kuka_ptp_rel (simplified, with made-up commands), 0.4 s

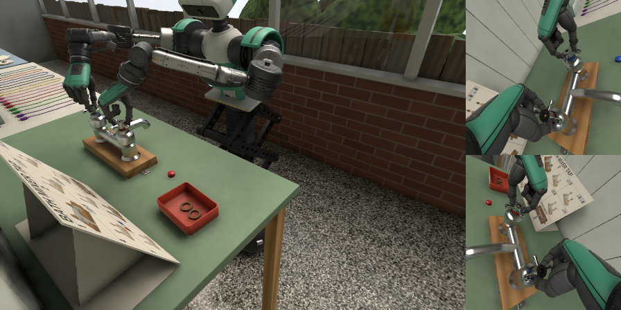R joints 112 38 -87 83 94 -66 4, 619 -91 1009, -2 -3 -100, 73 68 -4, 11, tips 15 28 125, 15 64 125, 7 44 66, -10 42 58, -21 41 53. L joints 102 39 -73 86 86 -70 4, 617 91 1007, 0 0 -100, -73 68 -1, 11, tips 15 -29 124, 15 -66 125, 6 -44 64, -10 -43 57, -22 -42 52. Torso joints 183. Base. Camera 943 839 1380, -61 -56 -56, -66 75 -4

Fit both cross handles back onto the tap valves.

R: PTP_REL {A1 -0.95, A2 0.48, A3 -0.22, A4 0.93, A5 -0.79, A6 0.91, A7 0.38}
R: GRIP(0.0)
L: PTP_REL {A1 -0.90, A2 0.46, A3 -0.19, A4 0.75, A5 -0.54, A6 0.79, A7 0.17}
L: GRIP(0.0)
